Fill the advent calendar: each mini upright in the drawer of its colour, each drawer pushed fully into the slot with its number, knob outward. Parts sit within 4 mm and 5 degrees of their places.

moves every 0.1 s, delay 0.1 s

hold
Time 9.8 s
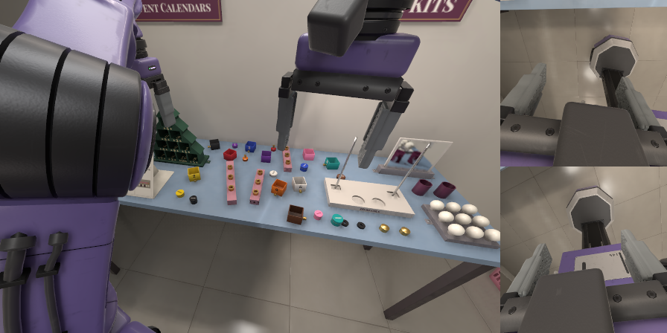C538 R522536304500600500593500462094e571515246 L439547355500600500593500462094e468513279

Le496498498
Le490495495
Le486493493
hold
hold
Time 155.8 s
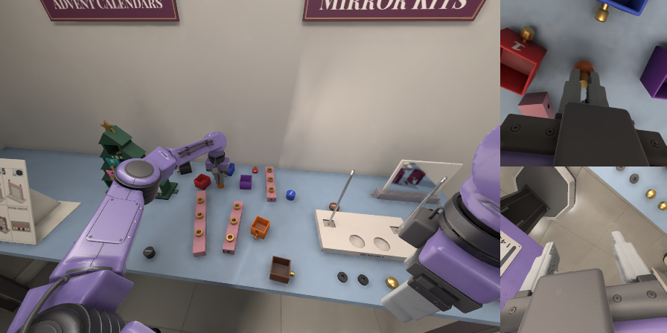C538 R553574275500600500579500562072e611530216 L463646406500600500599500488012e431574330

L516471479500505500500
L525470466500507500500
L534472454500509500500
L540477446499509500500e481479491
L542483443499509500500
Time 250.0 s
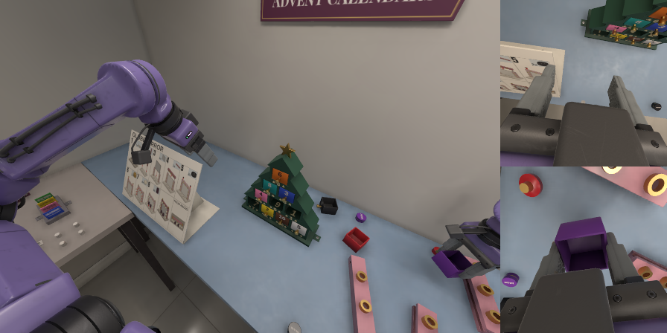C538 R640630309500600500511500401055e617544233 L466570350528588537580500440072e384559296

R506484498500479500500
R505486498500481500500e504503492
R504489498500486500500
R502492499500491500500
R501496499500495500500
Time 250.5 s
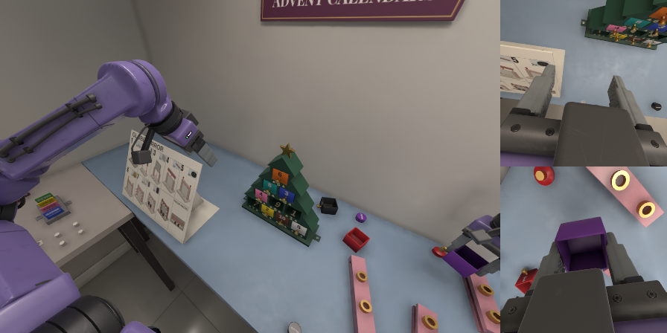C538 R642624308500600500537500407055e619545231 L466570350528588537580500440072e384559296

hold
hold
hold
B500500501
B500500510
B500500527
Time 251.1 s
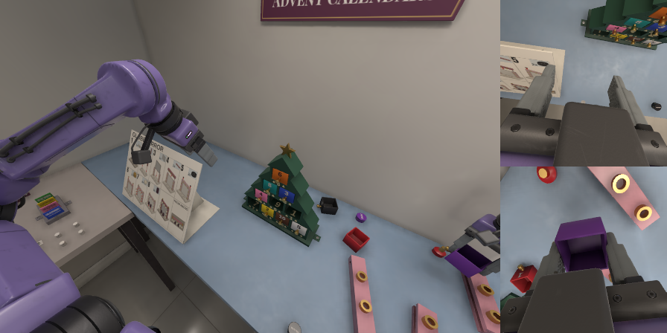C538 R642624308500600500540500408055e619545231 L466570350528588538580500440072e383559296

R499499501 L498500500 B500500545
R497499502 B500500557
B500500562
R498499501 B500500560
B500500550
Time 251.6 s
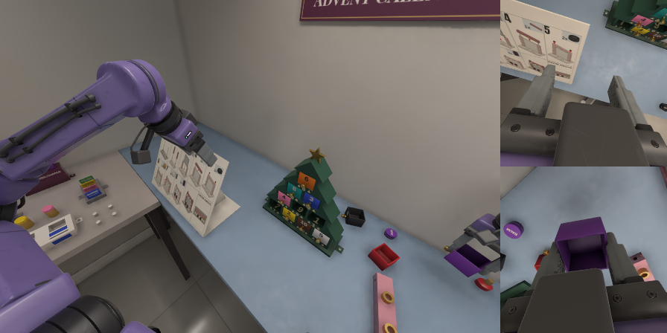C538 R642624308500600500540500408055e619545233 L466570350528588537580500440072e382559293

B500500535
R502500499 B500500517
hold
R502501498 L502500500
hold
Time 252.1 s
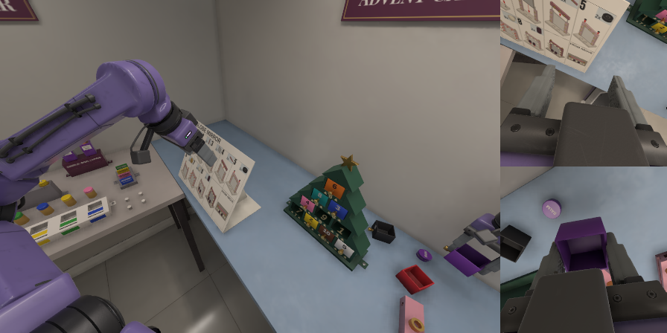C538 R642624308500600500540500408055e619545231 L466570350528588537580500440072e384559296

hold
R500499500
hold
hold
hold
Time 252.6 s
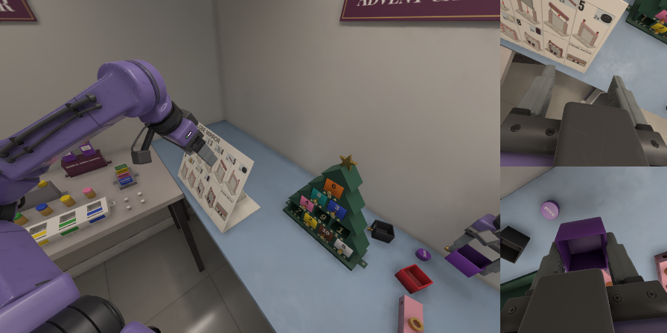C538 R642624308500600500540500408055e619545231 L466570350528588537580500440072e384559296

R500500500500497500500
R500501499500493500500
R501503499500486500500
R503505498500479500500
R504508498500472500500
R506511497500467500500
